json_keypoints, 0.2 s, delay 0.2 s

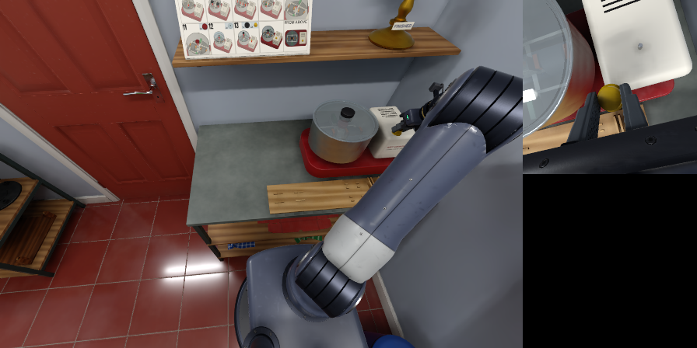R 514 -422 262, 45 0 -89, -2 -100 -1, 26. Base. Camera 13 144 773, 57 -6 -82, -11 -99 0
{"arm": {"points": [459.3, -422.0, 369.0, 514.1, -398.6, 262.3, 513.1, -444.7, 261.7]}, "base": [0.0, 0.0, 0.000]}

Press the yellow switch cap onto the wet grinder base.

{"arm": {"points": [502.8, -452.2, 376.9, 558.0, -434.9, 270.3, 557.2, -469.3, 269.8]}}
